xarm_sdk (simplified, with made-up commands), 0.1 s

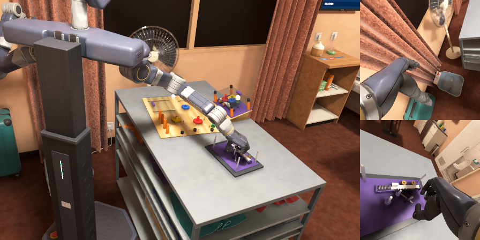R 202 -688 69, 5 -5 -100, 17 -98 6, 17, tips 17 24 107, 17 67 108, 6 44 74, -10 40 66, -21 39 60. L 367 494 325, 0 0 -100, -100 0 0, 96, tips 15 12 123, 21 -106 124, 4 -106 125, -13 -107 122, -28 -104 102. Base. Camera -1013 -669 924, 84 19 -52, 28 -96 10
right.set_servo_cartesian([201.5, -688.0, 68.8, 176.7, -2.4, 9.7])
right.set_gripper_position(147)
right.move_thumb(16.8, 24.0, 106.8)
right.move_index(17.1, 67.5, 108.3)
right.move_middle(6.3, 43.7, 74.2)
right.move_ring(-9.7, 39.9, 65.5)
right.move_little(-21.5, 39.0, 59.6)
left.set_servo_cartesian([367.3, 494.4, 324.7, 179.8, -0.1, -90.0])
left.set_gripper_position(850)
left.move_thumb(15.0, 12.0, 123.1)
left.move_index(21.1, -105.7, 124.2)
left.move_middle(4.0, -106.2, 125.3)
left.move_ring(-12.5, -106.9, 121.5)
left.move_little(-28.1, -104.4, 102.2)
base.move(0.0, 0.0, 0.0)

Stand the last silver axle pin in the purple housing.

right.set_servo_cartesian([204.1, -692.2, 53.6, 179.7, 0.1, 6.1])
right.set_gripper_position(77)
right.move_thumb(17.5, 29.9, 106.0)
right.move_index(18.1, 62.5, 108.3)
right.move_middle(6.1, 43.4, 74.0)
right.move_ring(-9.7, 39.9, 65.7)
right.move_little(-21.3, 39.0, 59.6)
left.set_servo_cartesian([367.3, 494.5, 324.9, 179.9, -0.1, -90.0])
